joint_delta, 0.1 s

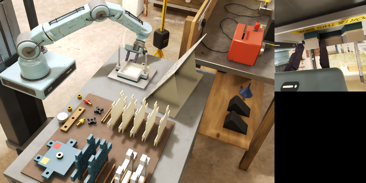R joints -41 62 9 68 -70 107 118, 518 325 47, 0 -70 -72, 100 -1 1, 42. Torso joints 541. Base. Camera 1027 -869 962, -28 69 -66, 91 40 4

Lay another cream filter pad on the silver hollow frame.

R499500500498499502498500 B500500500
